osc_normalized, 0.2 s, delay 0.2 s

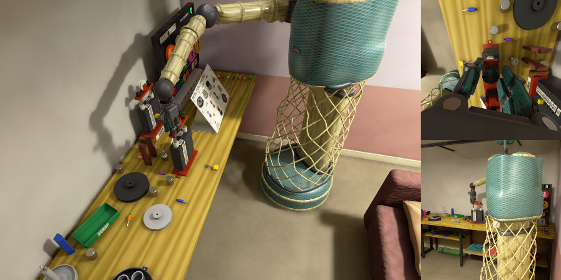R 938 32 314, -1 -1 -100, 44 -90 0, 40. Base. Camera 1154 1056 1194, -27 -67 -69, -90 43 -7

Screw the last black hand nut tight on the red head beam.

[0.002, -0.006, 0.003, -0.008, 0.001, 0.006, 1.00, 0.000, 0.000, 0.000]
